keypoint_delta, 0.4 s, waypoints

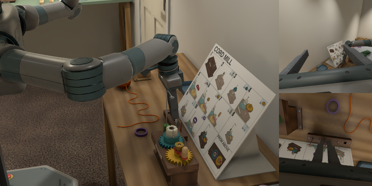R 106 658 1112, 14 99 3, -21 0 98, 14. L -143 258 1593, 81 7 -58, -57 -12 -81, 128. Base. Camera 727, -1 46 89, 100 2 0

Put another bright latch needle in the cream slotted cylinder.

R501501500496500513502500486 L500500500500500500500500500 B500500500
